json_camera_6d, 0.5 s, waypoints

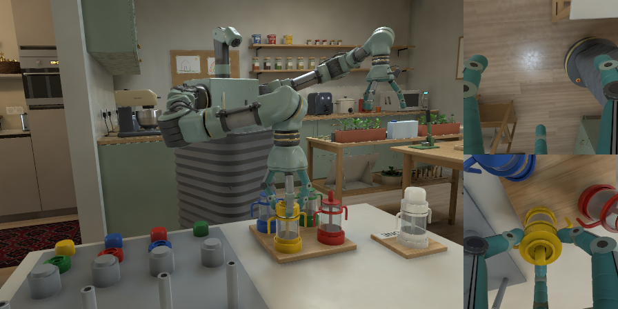R 134 124 736, 4 99 16, 83 6 -56, 49, tips 0 -33 145, 28 16 145, -28 16 145. L 557 -185 1163, 4 98 17, -73 14 -67, 142, tips 0 82 147, 71 -41 147, -71 -41 147. Base. Camera 373, -4 -98 -17
{"right": {"position": [0.134, 0.124, 0.736], "rotation": [0.562, -0.158, 0.811, 0.826, 0.057, -0.561], "gripper": 0.049, "thumb": [0.000, -0.033, 0.145], "index": [0.028, 0.016, 0.145], "middle": [-0.028, 0.016, 0.145]}, "left": {"position": [0.557, -0.185, 1.163], "rotation": [0.682, 0.099, -0.724, -0.730, 0.143, -0.668], "gripper": 0.142, "thumb": [0.000, 0.082, 0.147], "index": [0.071, -0.041, 0.147], "middle": [-0.071, -0.041, 0.147]}, "base": [0.000, 0.000, 0.000]}

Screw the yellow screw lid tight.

{"right": {"position": [0.134, 0.122, 0.735], "rotation": [0.541, -0.160, 0.826, 0.840, 0.058, -0.539], "gripper": 0.058, "thumb": [0.000, -0.037, 0.146], "index": [0.032, 0.019, 0.146], "middle": [-0.033, 0.018, 0.146]}, "left": {"position": [0.557, -0.185, 1.162], "rotation": [0.682, 0.099, -0.724, -0.730, 0.142, -0.668], "gripper": 0.142, "thumb": [0.000, 0.082, 0.147], "index": [0.071, -0.041, 0.147], "middle": [-0.071, -0.041, 0.147]}, "base": [0.000, 0.000, 0.000]}
